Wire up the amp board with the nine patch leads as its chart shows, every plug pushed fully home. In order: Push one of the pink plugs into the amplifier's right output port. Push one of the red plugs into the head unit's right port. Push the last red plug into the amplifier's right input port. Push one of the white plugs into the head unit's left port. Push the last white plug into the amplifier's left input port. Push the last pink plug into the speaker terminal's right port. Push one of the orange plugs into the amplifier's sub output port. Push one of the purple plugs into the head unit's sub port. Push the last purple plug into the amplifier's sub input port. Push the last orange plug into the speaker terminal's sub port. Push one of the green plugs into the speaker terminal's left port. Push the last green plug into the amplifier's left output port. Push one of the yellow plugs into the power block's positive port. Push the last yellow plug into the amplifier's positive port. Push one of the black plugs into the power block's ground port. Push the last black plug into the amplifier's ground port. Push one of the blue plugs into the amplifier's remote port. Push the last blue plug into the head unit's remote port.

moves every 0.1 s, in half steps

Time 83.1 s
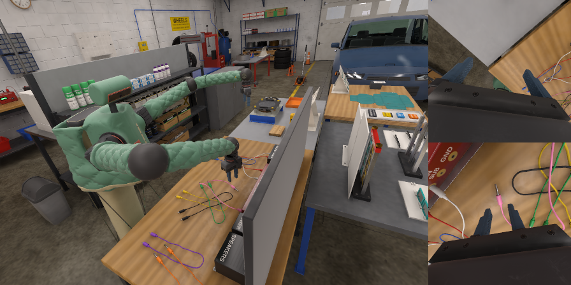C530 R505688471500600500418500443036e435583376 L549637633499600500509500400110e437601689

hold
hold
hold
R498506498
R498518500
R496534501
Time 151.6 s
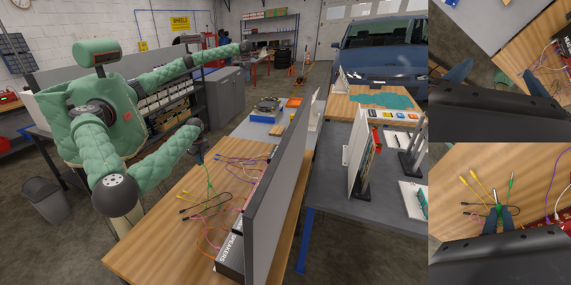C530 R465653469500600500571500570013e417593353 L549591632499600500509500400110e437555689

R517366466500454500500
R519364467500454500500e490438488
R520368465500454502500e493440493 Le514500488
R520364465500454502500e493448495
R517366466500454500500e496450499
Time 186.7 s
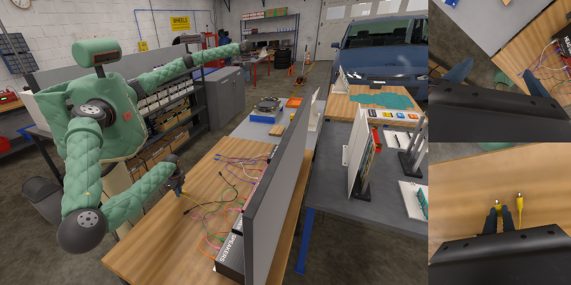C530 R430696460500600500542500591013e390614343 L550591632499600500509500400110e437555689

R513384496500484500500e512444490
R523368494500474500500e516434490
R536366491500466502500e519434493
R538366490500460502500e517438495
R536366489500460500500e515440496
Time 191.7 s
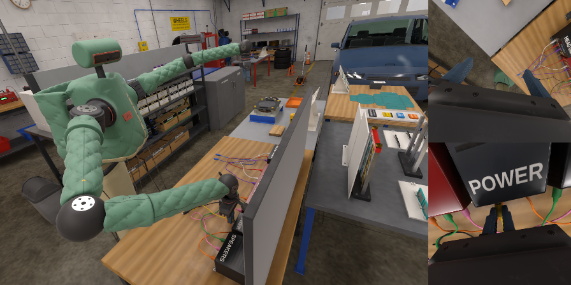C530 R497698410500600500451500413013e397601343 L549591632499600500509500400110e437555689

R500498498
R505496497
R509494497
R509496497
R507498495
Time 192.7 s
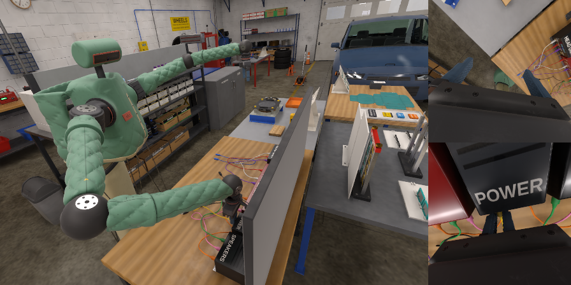C530 R501697408499600501451500413013e399602344 L549591632500600500509500400110e437555689

R516496490
hold
hold
R505498497
R500498498499500496514
R498498498
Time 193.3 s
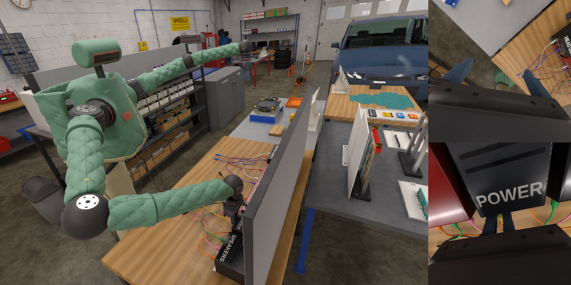C530 R501697408499600500451500413013e399602344 L549591632499600500509500400110e437555689

hold
R498498500
R496494501
R493482503
R493464505
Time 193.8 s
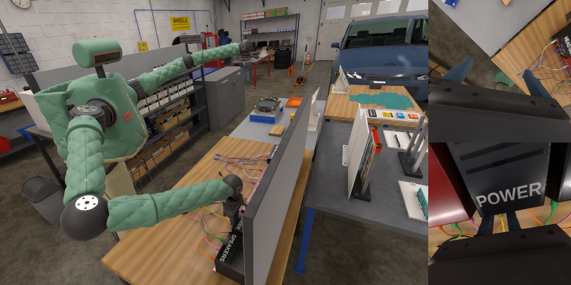C530 R501697408500600500451500413027e398601344 L550591632499600500509500400110e437555689

R492436515500494500500
R489420531500486500510
R488430567500468500500
R485458599500452500500
R485480623500442500500
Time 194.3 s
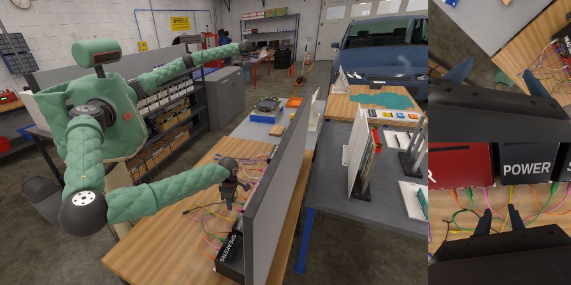C530 R499681421500600500471500404037e401598344 L549590632500600500509500400110e437555689

R485494623500440500500
R485504623500440502500e579516549
R485508623500438502500e584516556
R485512621500440500500e584516560
R485516623502440500500
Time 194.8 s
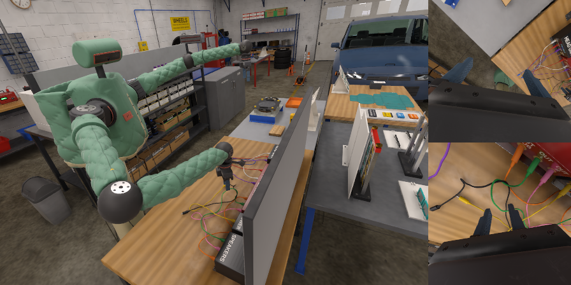C530 R496683454500600499526500403037e420601356 L550591632499600500509500400110e437555689

R486518613502444500500
R487520597500452500500
R489516571500464498500
R493510545502476498500
R495502517502488500500
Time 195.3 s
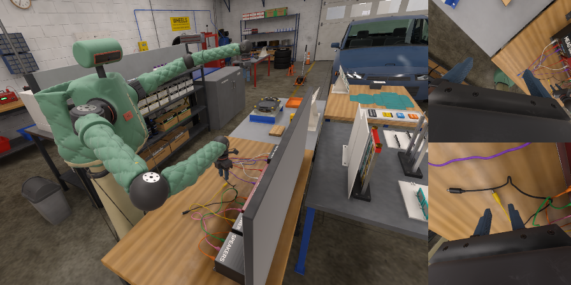C530 R493687476500600499559500420037e433605368 L550591633499600500509500400110e437555689

hold
hold
hold
R498504500500496500497
R500514500500490500500
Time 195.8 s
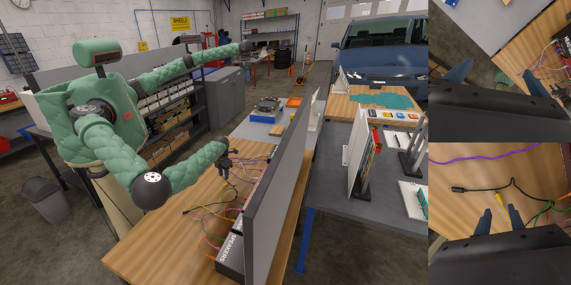C530 R493688477500600500563500422035e434606369 L549591632500600500509500400110e437555689

R500526500500482500500
R500536500500476500500
R500552502500474500500
R500558500500480498500
R498548500500488498500
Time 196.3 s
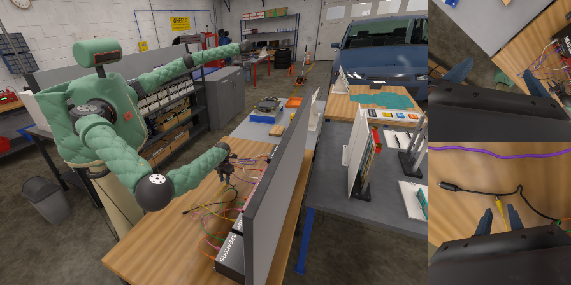C530 R494700478499600500576500435034e435610371 L550591632499600500509500400110e437555689

R498530500
R498514498
hold
hold
R498496500500500500467
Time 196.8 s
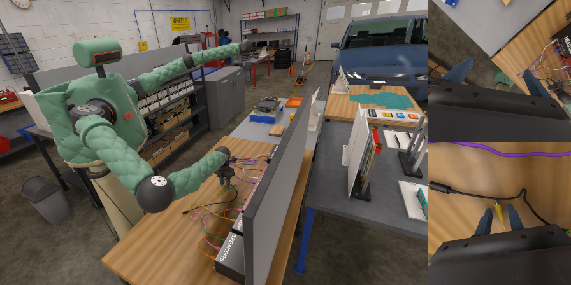C530 R494704478500600500578500437034e435612372 L549591632500600500509500400110e437555689

hold
hold
hold
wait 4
R496496497
hold
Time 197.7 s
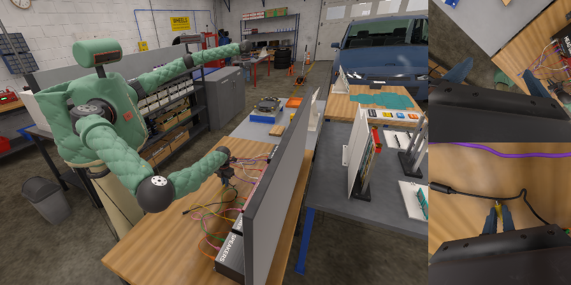C530 R494704478500600500578500437013e435612372 L549591632499600500509500400110e437555689

hold
R498498498
hold
R498496498
R498480500
R498458498500502500500
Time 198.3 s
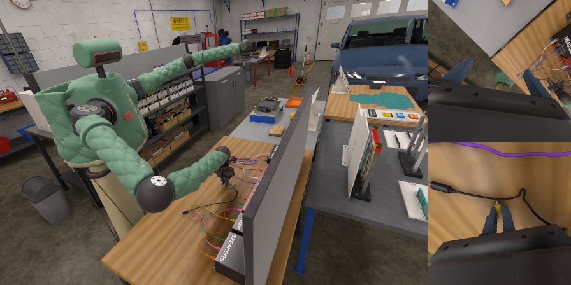C530 R494704478500600500578500437013e435612371 L550591632499600500509500400110e437555689

R503424492500510500500
R510404485500524500500e504458490
R527422468500552500500e500466490
R546456451500582500500
R553488444502594500500
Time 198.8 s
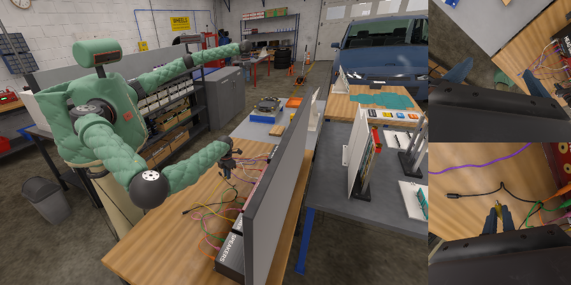C530 R500686472500600500550500414013e433604367 L549591633500600500509500400110e437555689

R556500442500598500500
R554506442500600500500
R554510442500596500500
R555528444500584498500
R556544450498568498500
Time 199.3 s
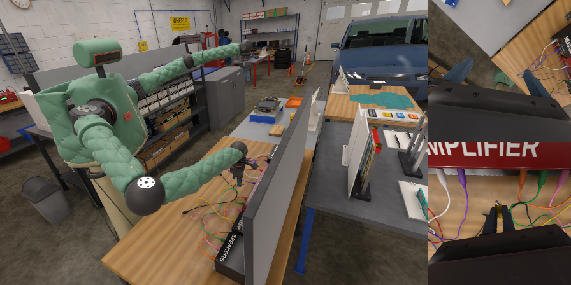C530 R515689457499600500466500406013e430608365 L550591632499600500509500400110e437555689

R542548466498538498500
R525538482
R507522491500502500500
hold
hold
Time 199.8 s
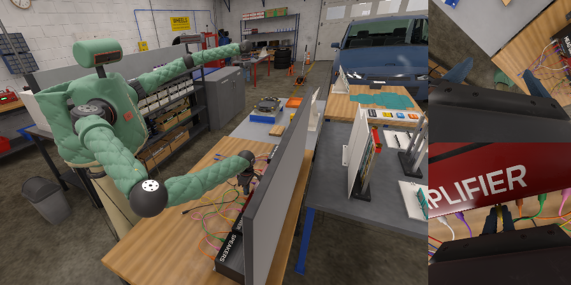C530 R521697452499600500450500413013e431612367 L550591632499600500509500400110e437555689

hold
R500498498
R505498497
R507496495
R507496495
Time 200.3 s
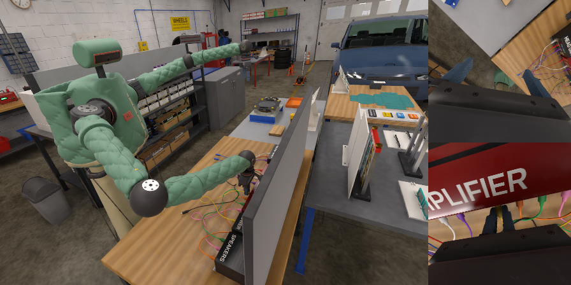C530 R522697451499600500451500413013e431612368 L550591632499600500509500400110e437555689

R507496495
R507498495
R505498495
R505496495
hold
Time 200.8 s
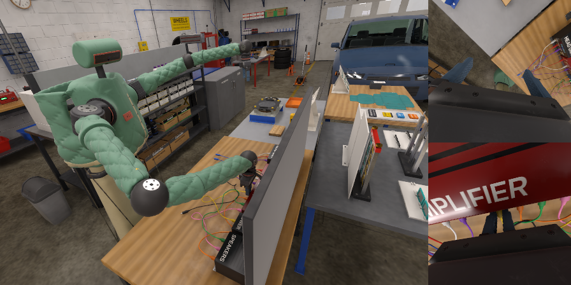C530 R524697451499600500451499413013e432612368 L549591632500600500509500400110e437555689

hold
hold
R503496496
R507496495e512498512
R509496493
R511494492
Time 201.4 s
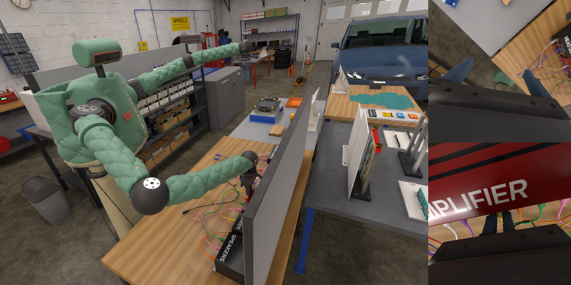C530 R524697450498600500450499413013e432611369 L549591632500600500509500400110e437554689

R513494492
R516494490
R511494492
R509494493
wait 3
R505496495
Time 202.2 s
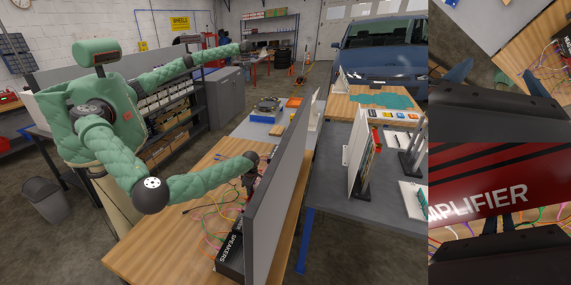C530 R525697450498600500451499413013e433611369 L549591633500600500509500400110e437555689

R500498498499500496514
hold
R498498498
hold
R494492499
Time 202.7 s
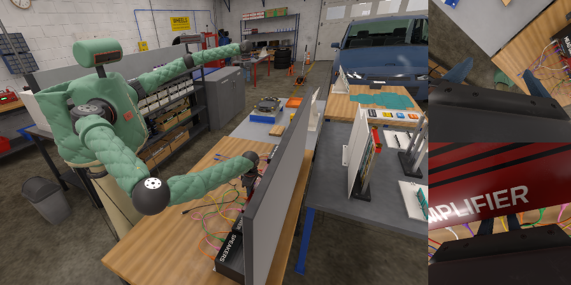C530 R526698450499600500451499413027e433611369 L550591632499600500509500400110e437555689

R494478501
R492462501
R480436499500510498500
R460420496500524498510
R424432484500550500500
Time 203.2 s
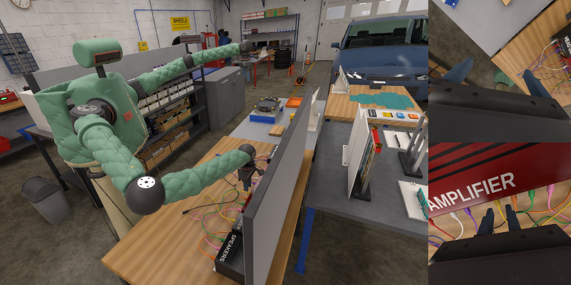C530 R521685450500600500444500417027e429606364 L550591632499600500509500400110e437555689

R394462477502572502500
R377482471502586500500
R373496470500592500500e425500448
R371502468500596502500e425500452
R375506470502592502500e422502455
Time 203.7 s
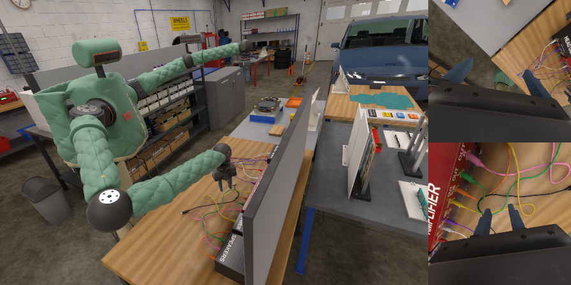C530 R491680443500600500402500478037e409604349 L549590632500600500509500400110e437555689

R371510470502594502500
R375510470500592500500
R377514471500592502500
R375518470500590502500
R383520472500584500500
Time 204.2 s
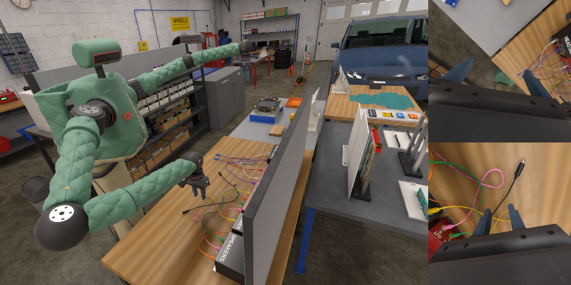C530 R458684436500600500419500559037e382603338 L549591632500600500509500400110e437555689

R396518476500576500500
R424514482500558502500e452488484
R449510488500538502500e473492492
R475504494500518500500e490494496
Re504502503
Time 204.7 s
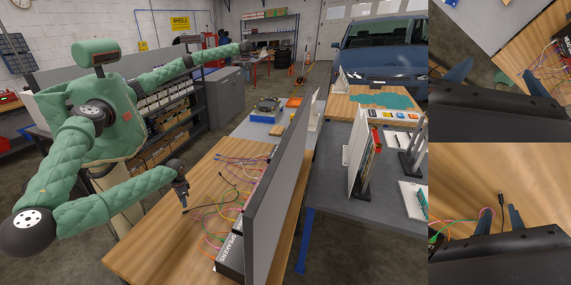C530 R440688432500600500454500589037e368600334 L549591632499600500509500400110e437555689

hold
hold
R498504502500502500489
R497516506500506500500
R496534510500508500500
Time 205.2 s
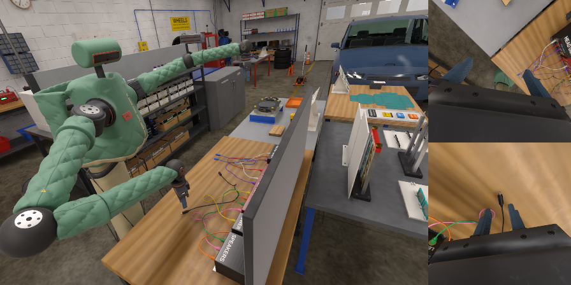C530 R440689432500600500456500590035e368601334 L549591632500600500509500400110e437555689

R496548510500510500500
R497554508500510500500
R497552506500506500500
R497540504
R498524502500502498500
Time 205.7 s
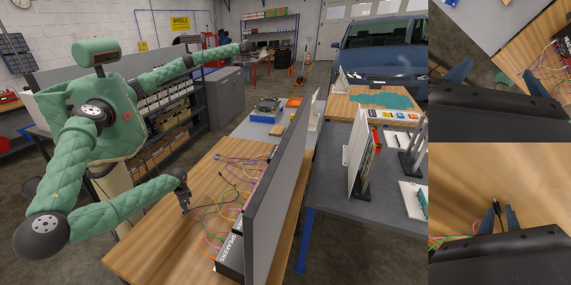C530 R440703434499600500461500592026e372608336 L550591632499600500509500400110e437555689

R496508499
hold
R498498500
R500498500500500500475
hold
